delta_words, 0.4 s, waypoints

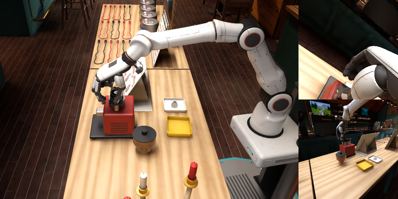R -141 770 1029, -2 100 0, -100 -2 -5, 32, tips 32 41 176, 33 95 178, 9 95 177, -14 57 94, -30 55 84. Base. Camera 1780, 2 60 80, 100 -4 0

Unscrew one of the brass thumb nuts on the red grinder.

R right 13 up 4 away 22 tipaway 0 open 10t484489501r500500499l500501499
